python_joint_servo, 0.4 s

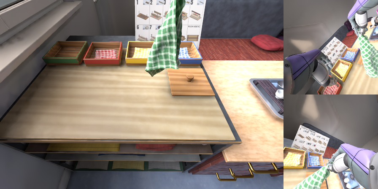R joints 152 24 -84 97 64 -113 92, 570 -94 377, 21 -13 -97, 82 -52 24, 0, tips 17 44 124, 22 53 126, 5 43 123, -12 47 122. L joints 130 39 -58 94 77 -81 22, 604 104 362, 17 -9 -98, -84 50 -20, 35, tips 15 -22 124, 21 -72 126, 4 -71 125, -13 -73 122. Torso joints 298. Base. Head 0 50. Camera 197 0 435, 64 0 -77, 0 -100 0
right.servo_j([2.647, 0.417, -1.465, 1.690, 1.121, -1.980, 1.608])
right.gripper.move(0.000)
right.move_thumb(0.017, 0.044, 0.124)
right.move_index(0.022, 0.053, 0.126)
right.move_middle(0.005, 0.043, 0.123)
right.move_ring(-0.012, 0.047, 0.122)
left.servo_j([2.271, 0.685, -1.012, 1.634, 1.348, -1.409, 0.383])
left.gripper.move(0.035)
left.move_thumb(0.015, -0.022, 0.124)
left.move_index(0.021, -0.072, 0.126)
left.move_middle(0.004, -0.071, 0.125)
left.move_ring(-0.013, -0.073, 0.122)
torso.move(0.298)
base.move(0.000, 0.000, 0.000)
head.move(0.002, 0.872)

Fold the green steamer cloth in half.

right.move_thumb(0.022, 0.085, 0.099)
right.move_index(0.018, 0.024, 0.112)
right.move_middle(0.006, 0.034, 0.117)
right.move_ring(-0.012, 0.048, 0.122)
head.move(0.001, 0.872)
